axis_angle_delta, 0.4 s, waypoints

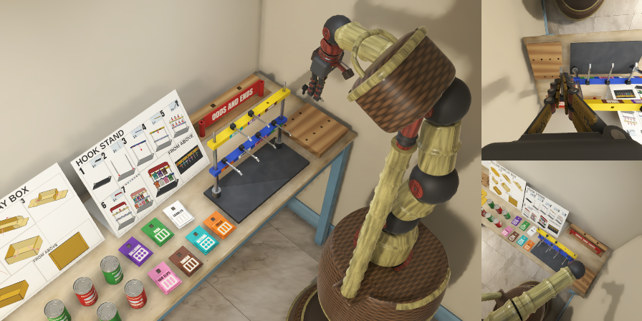R 486 -51 299, 17 -1 -98, -22 97 -5, 4. Base. Camera -422 840 1481, 52 -35 -78, -54 -84 1

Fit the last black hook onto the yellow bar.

position: -1.9 8.7 3.6; rotation: -0.06 -0.97 -0.24 3.0; gripper: 0.0
base: 0.0 0.0 0.0
